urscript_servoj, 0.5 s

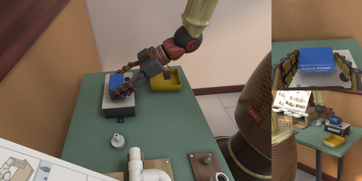R joints 18 22 45 103 -18 -46 4, 665 -143 105, 83 -4 -55, -5 -100 -1, 94. Torso joints 267. Camera 623 277 474, -4 -71 -70, -99 11 -5
servoj([0.3189, 0.3757, 0.7780, 1.7998, -0.3174, -0.8088, 0.0762])
rq_move(73)
set_torso([0.267])

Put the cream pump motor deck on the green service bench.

servoj([0.3208, 0.3777, 0.7791, 1.7983, -0.3237, -0.8154, 0.0823])
rq_move(110)
